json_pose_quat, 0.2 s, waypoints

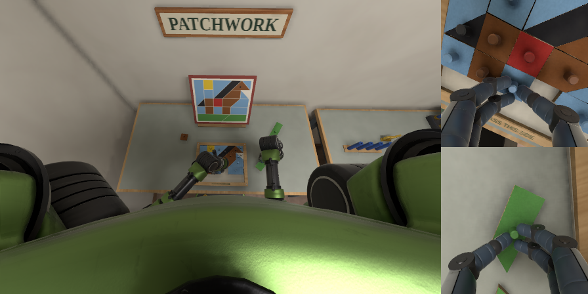R 319 -272 836, 3 12 -99, 25 96 12, 3, tips 0 -11 145, 12 11 147, -12 6 145. L 271 6 835, -3 12 -99, 29 -95 -12, 3, tips 0 11 145, 12 -13 147, -12 -6 145. Base. Head -2 69. Camera 87 -3 1674, 36 -1 -93, -4 -100 0
{"right": {"position": [0.319, -0.272, 0.836], "rotation": [0.008, 0.125, 0.990, 0.060], "gripper": 0.003, "thumb": [0.000, -0.011, 0.145], "index": [0.012, 0.011, 0.147], "middle": [-0.012, 0.006, 0.145]}, "left": {"position": [0.271, 0.006, 0.835], "rotation": [0.059, -0.987, -0.146, 0.007], "gripper": 0.003, "thumb": [0.000, 0.011, 0.145], "index": [0.012, -0.013, 0.147], "middle": [-0.012, -0.006, 0.145]}, "base": [0.000, 0.000, 0.000], "head": [-0.037, 1.199]}

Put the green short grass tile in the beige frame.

{"right": {"position": [0.317, -0.268, 0.869], "rotation": [0.006, 0.096, 0.993, 0.061], "gripper": 0.000, "thumb": [0.000, -0.008, 0.144], "index": [0.012, 0.007, 0.145]}, "left": {"position": [0.271, 0.006, 0.834], "gripper": 0.009, "thumb": [0.000, 0.014, 0.145], "index": [0.012, -0.016, 0.147], "middle": [-0.012, -0.010, 0.145]}}
